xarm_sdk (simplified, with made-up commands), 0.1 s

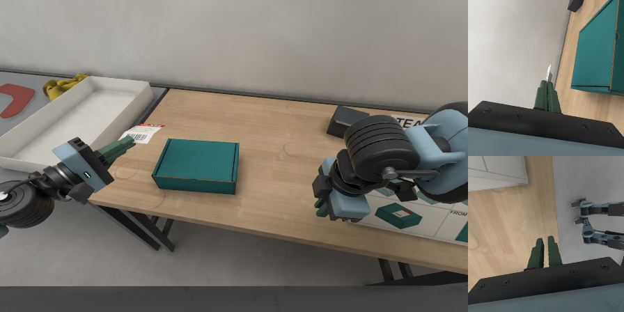R 361 -200 922, 2 0 -100, -100 9 -2, 10. L 496 256 1000, 81 -58 -7, -8 1 -100, 0. Base. Head 0 50. Camera 186 0 1317, 64 0 -77, 0 -100 0
right.set_servo_cartesian([361.3, -200.2, 921.6, -178.7, 0.0, -95.1])
right.set_gripper_position(75)
left.set_servo_cartesian([495.8, 256.0, 1000.2, -94.0, -2.3, -125.6])
left.set_gripper_position(2)
base.move(0.0, 0.0, 0.0)
head.move(0.0, 50.0)

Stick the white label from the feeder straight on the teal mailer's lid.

right.set_servo_cartesian([364.3, -198.2, 921.6, -178.7, -0.1, -95.1])
right.set_gripper_position(76)
left.set_servo_cartesian([495.8, 254.0, 999.2, -94.0, -2.3, -125.6])
left.set_gripper_position(17)
base.move(0.0, 0.1, 0.0)
